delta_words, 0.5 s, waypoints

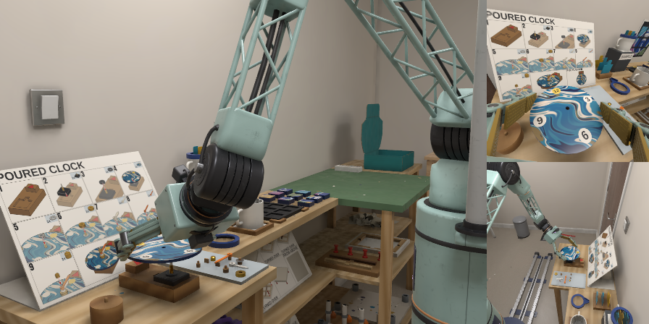R -174 306 925, -44 55 71, 85 1 53, 156. Camera 1212, 0 14 99, 100 1 0

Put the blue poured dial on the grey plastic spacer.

R right 13 down 10 away 15 cw 9 close 8
